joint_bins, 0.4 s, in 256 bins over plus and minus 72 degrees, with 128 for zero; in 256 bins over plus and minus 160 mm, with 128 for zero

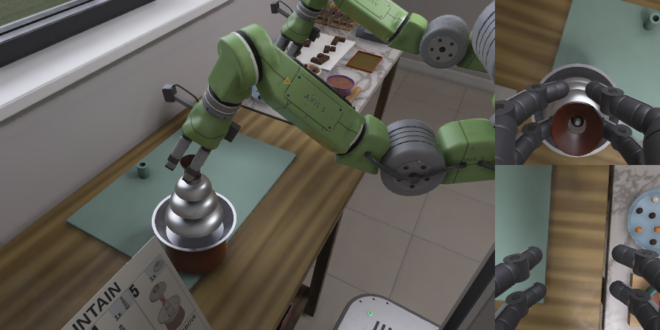R joints -9 -9 87 37 142 114 -127, 603 -118 231, 35 5 -94, 15 -99 0, 60, tips 18 -38 147, 18 38 146, -18 38 146, -18 -38 146. L joints 26 -24 85 65 47 -124 126, 513 391 258, 41 13 -90, 30 -95 0, 13, tips 18 14 146, 18 -15 146, -18 -22 147, -18 22 146. Torso joints 819. Base. Camera 106 842 765, 40 -65 -64, -83 -55 5

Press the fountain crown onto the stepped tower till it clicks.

128 128 128 128 128 128 128 122 128 128 128 128 128 128 128 128 128 128 128 128 128 128 129 128 128 127 129 2 128 124 128 128 132 128 128 128 128 128 129 128 128 128 128 128
